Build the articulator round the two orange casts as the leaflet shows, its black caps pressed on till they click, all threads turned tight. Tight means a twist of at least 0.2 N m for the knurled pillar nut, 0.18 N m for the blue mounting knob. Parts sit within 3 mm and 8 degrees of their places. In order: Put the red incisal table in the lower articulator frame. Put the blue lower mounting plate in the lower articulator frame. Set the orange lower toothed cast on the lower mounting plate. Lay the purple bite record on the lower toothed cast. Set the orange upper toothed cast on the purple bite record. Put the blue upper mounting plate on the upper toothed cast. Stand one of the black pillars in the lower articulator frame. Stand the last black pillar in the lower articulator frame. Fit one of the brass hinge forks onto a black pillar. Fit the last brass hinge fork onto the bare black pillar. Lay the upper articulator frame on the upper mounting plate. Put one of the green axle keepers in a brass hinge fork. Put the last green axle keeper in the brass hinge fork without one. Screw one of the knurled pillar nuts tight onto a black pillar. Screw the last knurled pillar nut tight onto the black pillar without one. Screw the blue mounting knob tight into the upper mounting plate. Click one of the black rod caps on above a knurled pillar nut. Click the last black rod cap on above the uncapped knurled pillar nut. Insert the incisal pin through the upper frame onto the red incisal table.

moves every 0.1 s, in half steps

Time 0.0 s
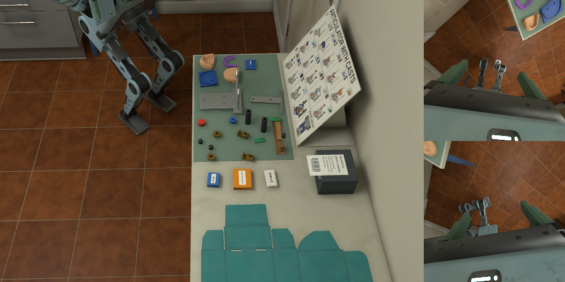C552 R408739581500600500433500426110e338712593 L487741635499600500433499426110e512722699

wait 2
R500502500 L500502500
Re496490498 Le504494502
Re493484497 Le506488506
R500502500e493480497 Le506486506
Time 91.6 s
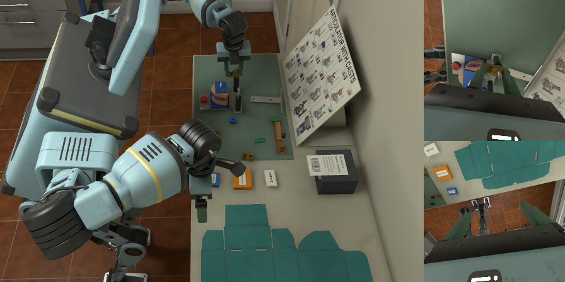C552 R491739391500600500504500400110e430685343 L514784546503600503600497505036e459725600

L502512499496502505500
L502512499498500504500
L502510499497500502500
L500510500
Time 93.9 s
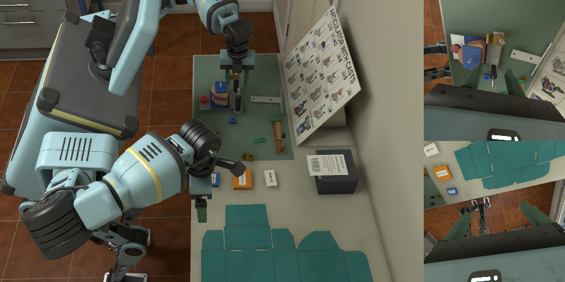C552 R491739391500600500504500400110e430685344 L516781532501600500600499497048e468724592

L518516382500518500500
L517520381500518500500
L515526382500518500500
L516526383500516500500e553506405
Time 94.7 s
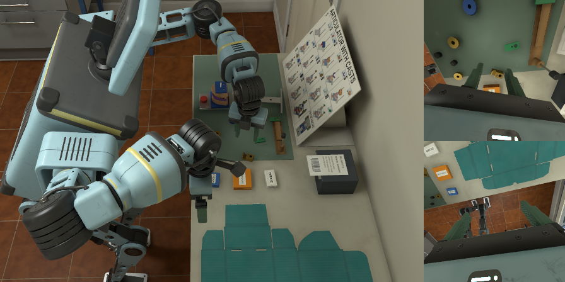C552 R491739391500600500504500400110e430685344 L523793478500600501595500470048e492727550

L508528431497510499500
L506522458497506499500
L504512483500504500500
hold
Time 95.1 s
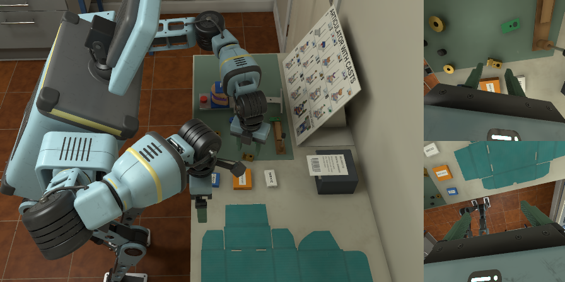C552 R491739391500600500504500400110e430685343 L524796470500600500594500466048e494731540

hold
L501510502
L501520502499500498500
L501530502
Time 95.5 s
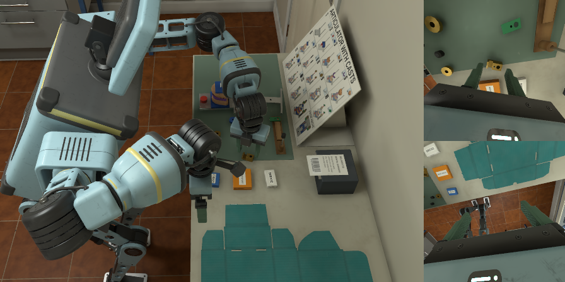C552 R491739391500600500504500400110e430685343 L524799470500600500594500466048e494732540

L501536502
L500532500
L500522500500500500483
L500510500
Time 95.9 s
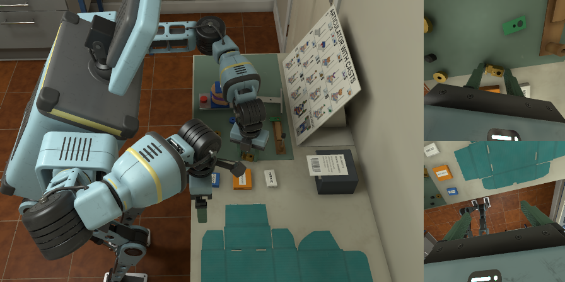C552 R491739391500600500504500400110e430685343 L525805470500600500594500466044e494736540

hold
L500500500500500500492
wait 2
L500484504500498500500
L499466513e499476513
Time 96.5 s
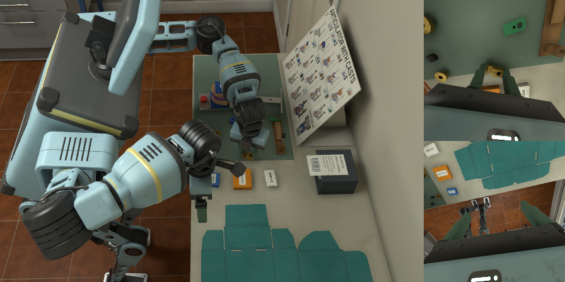C552 R491739391500600500504500400110e430685343 L524804471500600500594500466036e494735540

L494448535500492500500e492460540
L487440562500486500500
L484434583500482500500
L483438596500480500500
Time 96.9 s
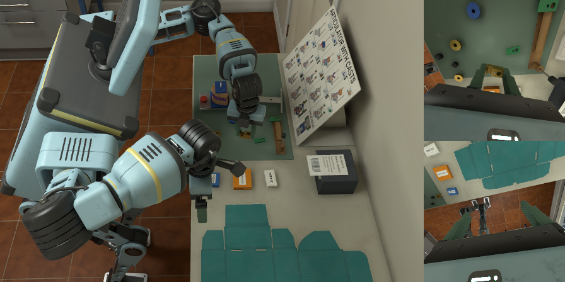C552 R491739391500600500504500400110e430686343 L522790485501600500597499477036e491727553

L481440600501478502500
L480442603501476502490
L481444604501476502500
L482448602500478500500e447474581
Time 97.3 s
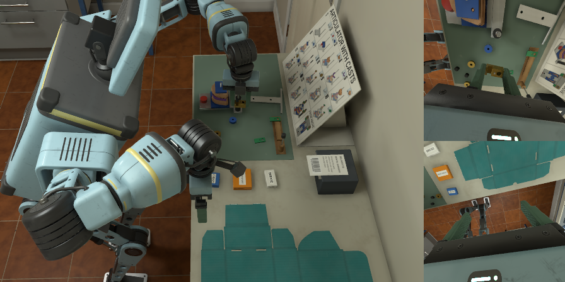C552 R491739391500600500504500400110e430686343 L518778508501600500600499494036e482721573

L485456588500480500500
L486468571501484502500
L492486548501490502500
L496498527500494500500
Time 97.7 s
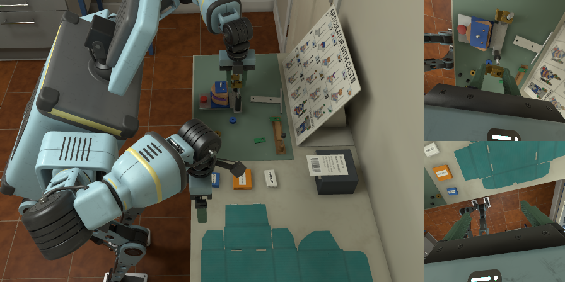C552 R491739391500600500504500400110e430685343 L515772521501600500600499504036e473718585

L498504511
hold
hold
hold
L502502499
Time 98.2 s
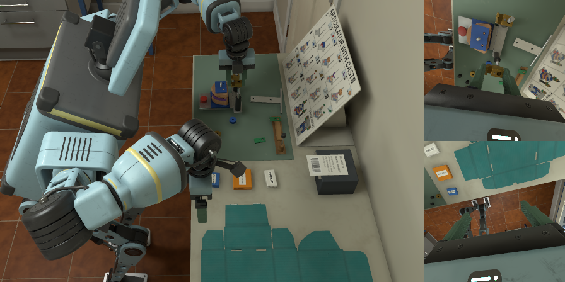C552 R491739391500600500504500400110e430685343 L515773522501600500600499505036e472719587

L502506499501500502500
L501508497
L501508497
L500508500
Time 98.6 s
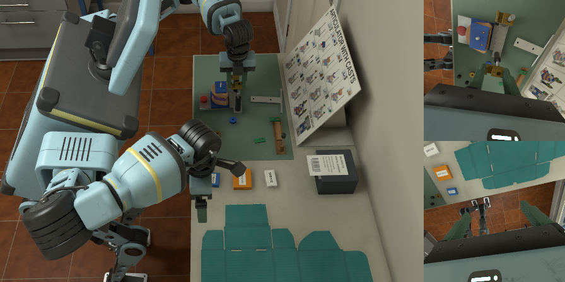C552 R491739391500600500504500400110e430685343 L515774522500600500600500505036e473720586

L499510503
L499510503
L501508502
L501512502
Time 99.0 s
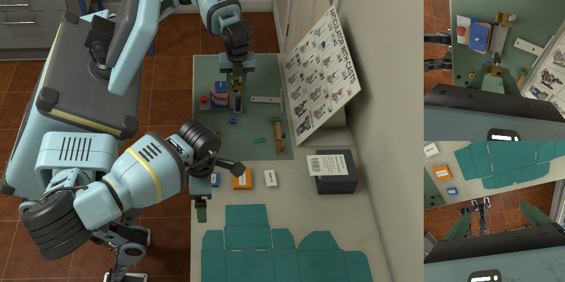C552 R491739391501600500504500400110e430685343 L515775522501600500600499505036e473720586

L499518503499500498500
L503500501500500500500
L503500501499500503500
L502500499
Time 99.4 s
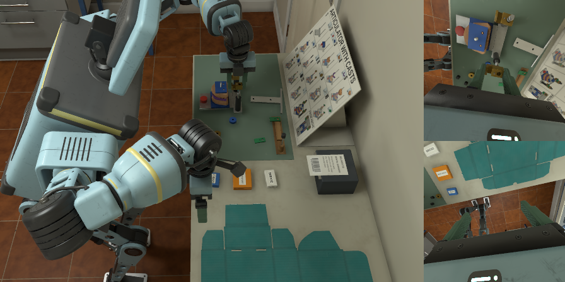C552 R491739391500600500504500400110e430685343 L516775522501600500600499505036e473720586

hold
hold
hold
L500496500
L500492500
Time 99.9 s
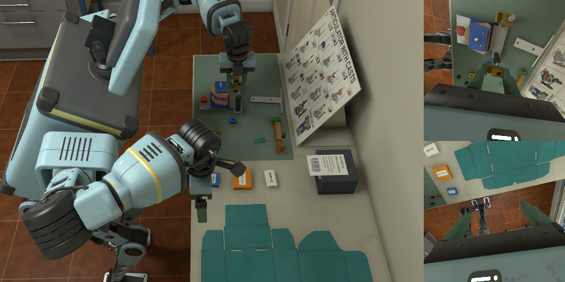C552 R491739391500600500504500400110e430685343 L515775522501600500600499505036e473720587

L500490500
L500492500
hold
hold
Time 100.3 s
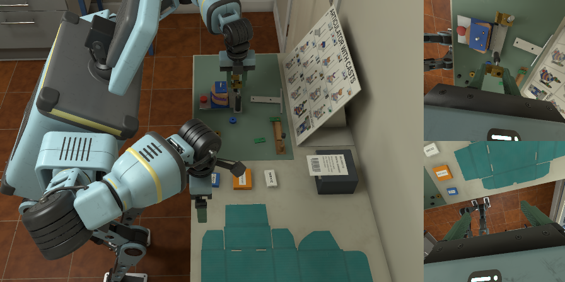C552 R491739391500600500504500400110e430685343 L515774522501600500600499505036e473720586

hold
L500502500
L499506498
L499508498
L498508501500502500500
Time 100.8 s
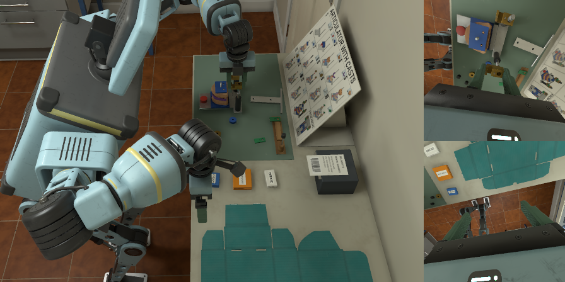C552 R491739391500600500504500400110e430685343 L515775522501600500600499505036e473720586

L499510503
L498510501
L500510500
L502510499499500498500
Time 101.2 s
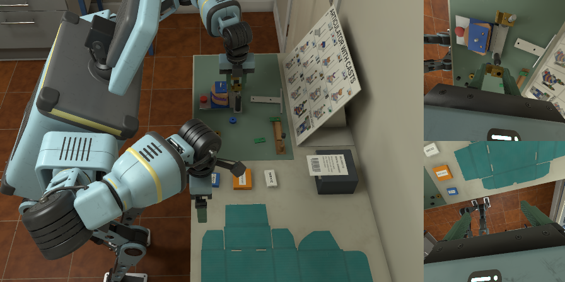C552 R491739391500600500504500400110e430685343 L515777522501600500600499504036e473721587

L500510500496500498500
L500510500496500498500
L500510500498500497500
L500510500498500497500
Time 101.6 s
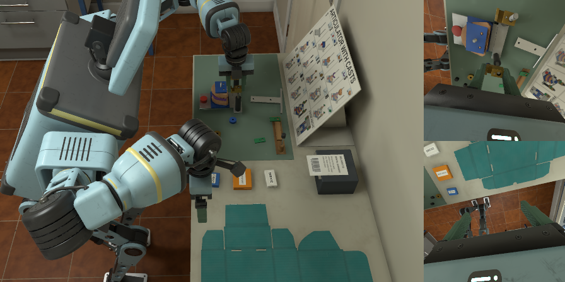C552 R491739391500600500504500400110e430685343 L515779522503600498600497504036e472723588

L500512500
L500512500499500498500
L500510500
L500510500
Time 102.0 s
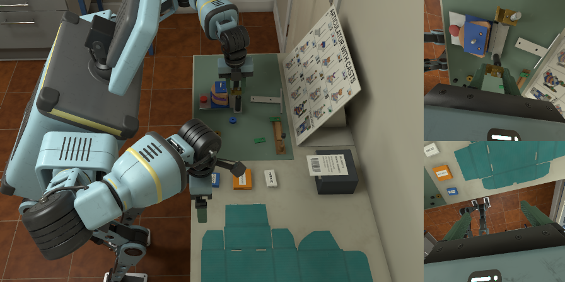C552 R491739391500600500504500400110e430685343 L515782522504600497600496504036e471724589

L500510500
L500510500501500502500
L500514500502500503500
L500500500500500500500
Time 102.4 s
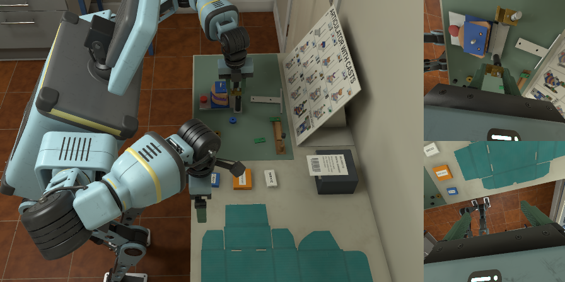C552 R491739391501600500504500400110e430685343 L515782522504600498600496504036e472725589

L498500501500500500500
hold
hold
hold
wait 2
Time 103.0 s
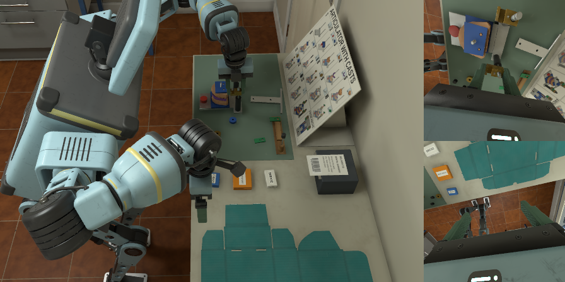C552 R491739391500600500504500400110e430685343 L515783522504600498600496504036e472725589

L500500500502500503500
L499500498503500505500
L499500498503498505500
L499500498503498505500
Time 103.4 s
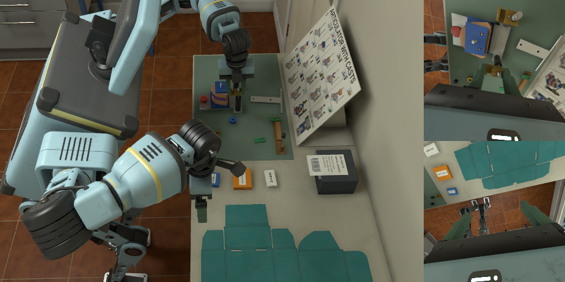C552 R491739391500600500504500400110e430685343 L515783522501600500600499505036e473724587

L500500500503500505500
hold
L499502498
hold
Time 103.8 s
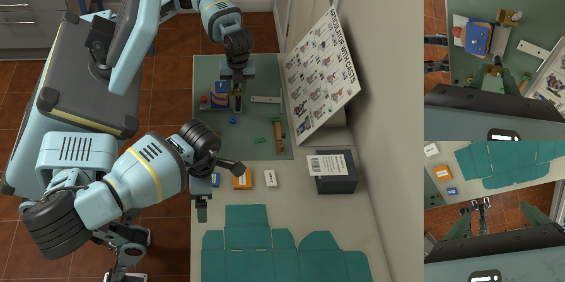C552 R491739391500600500504500400110e430685343 L515783522499600501600501505036e474724586

L499504498
hold
L500506500
L500508500
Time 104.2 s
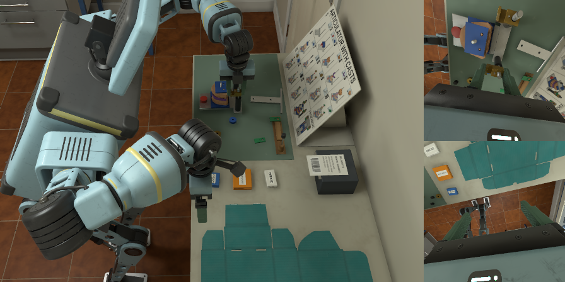C552 R491739391500600500504500400110e430685343 L515784522499600501600501505036e474725586

L500510500
L500510500
L500510500
L500508500
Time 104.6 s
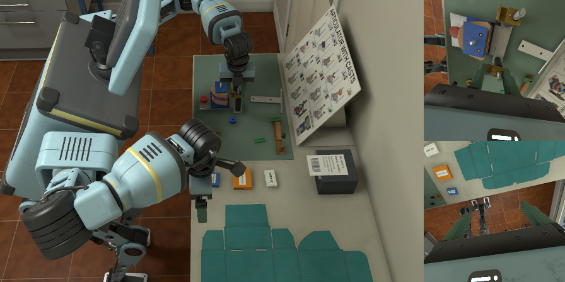C552 R491739391500600500504500400110e430685343 L515786522499600501600501505036e474726586

L499508498
L499508498
L500506500
L500504500
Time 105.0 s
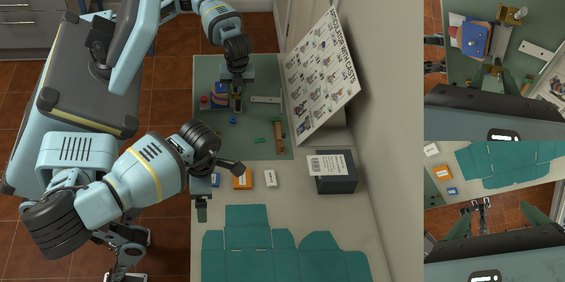C552 R491739391500600500504500400110e430685343 L515787522499600501600501505036e474726587

hold
hold
L500500500500500500500
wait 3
L500500500500500500510
L500500500500500500508
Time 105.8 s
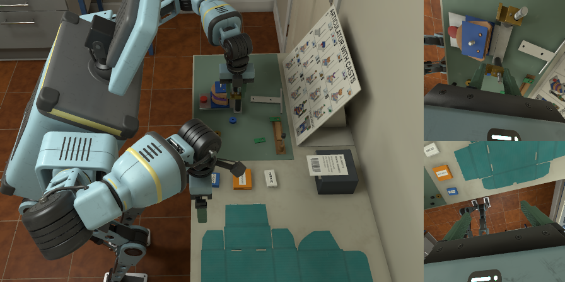C552 R491739391500600500504500400110e430685343 L515787522499600501600501505045e474726587

L500498500
L500480500501500502500
L501460502501496502500
L512444504501482502500
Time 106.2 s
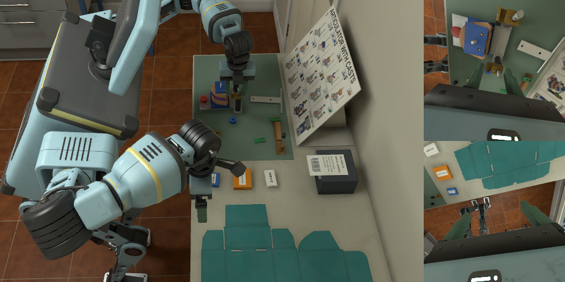C552 R491739391500600500504500400110e430685343 L515784522498600501600502505044e474725586

L525438510500466500496
L538452516500448500500
L547474522500432500500e504484491
L554496525502426499500e507492489
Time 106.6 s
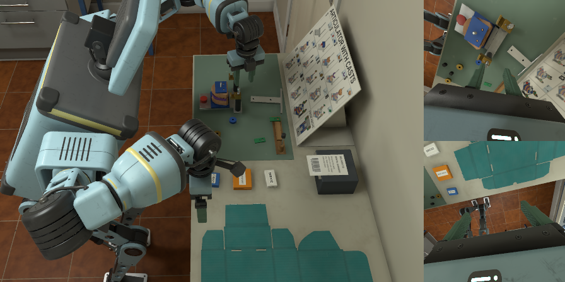C552 R491739391500600500504500400110e430685343 L521773525498600501593502536040e474720584

L555508524501424497500e510498486
L555518524501422497500
L557526526502422499500
L554540525502424499500
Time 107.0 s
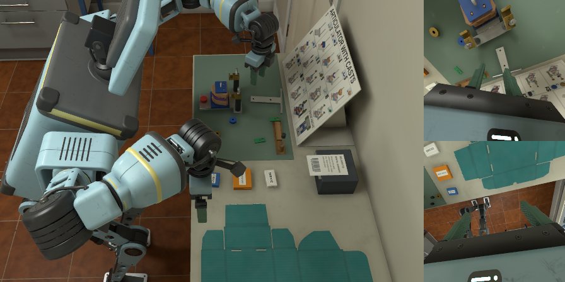C552 R491739391500600500504500400110e430685343 L534775530498600500558501582040e477721581

L552554522501428497500
L541578519501444497500
L527592513502460499500
L514582508502478499500e507530493
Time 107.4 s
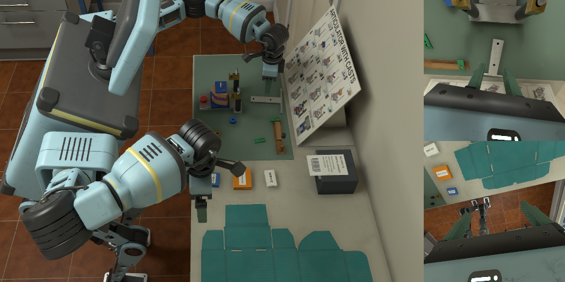C552 R491739391500600500504500400110e430685343 L543790535498600500513500599040e481729578

L504560502
L500530500
hold
hold
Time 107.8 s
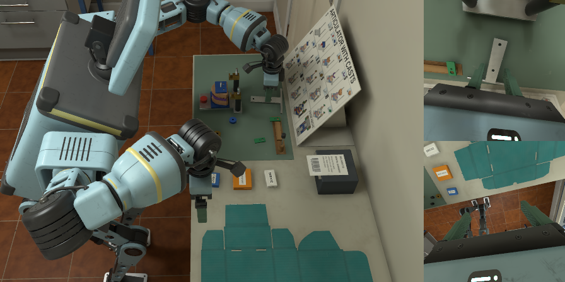C552 R491739391500600500504500400110e430685343 L544800536499600500507500600040e482732577

hold
hold
L502512499499500498500
L504526500498500497500
L503532501
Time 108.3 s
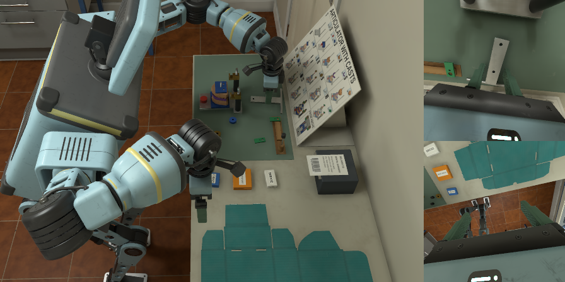C552 R491739391500600500504500400110e430685343 L545804536500600499507501600040e482733577

L501526502500500500482
L500516500
hold
L499502498500500500491
hold
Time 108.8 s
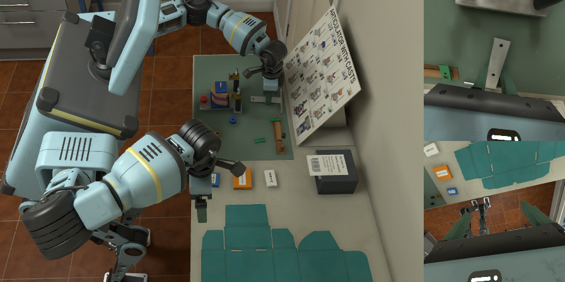C552 R491739391500600500504500400110e430685343 L545806536500600500507500600027e482735577

hold
L500480500
L500454500
L500418500500500500500
L498394501
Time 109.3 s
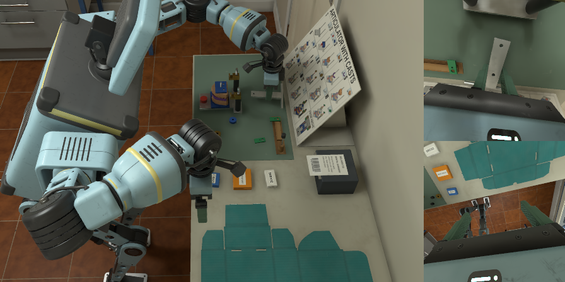C552 R491739391500600500504500400110e430685343 L545797536500600500507500600027e481731578

L497384499
L490392499e491450501
L464424499501496502500e479460518
L434454497500494500500e465472539
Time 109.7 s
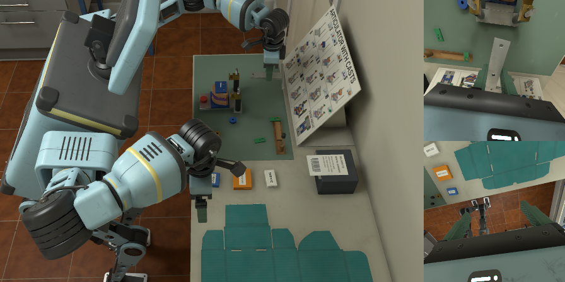C552 R491739391500600500504500400110e430685343 L542775535500600500506500600027e478720580

L402480496500492500500e453482553
L383490494498490501500e443490563
L373496493499490503500e444496557
L375500494499490503500e445500551
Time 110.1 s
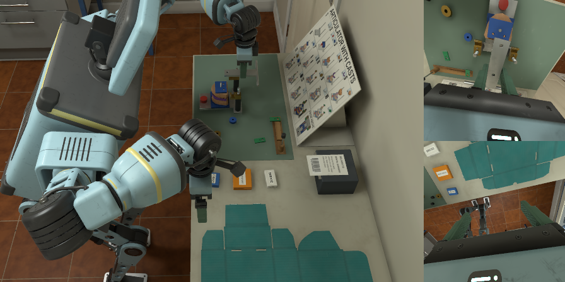C552 R491739391501600500504500400110e430685343 L518772534500600500499500600027e466718592

L397512494498492501500e453504542
L424524496498494501500
L460530497
L486528497
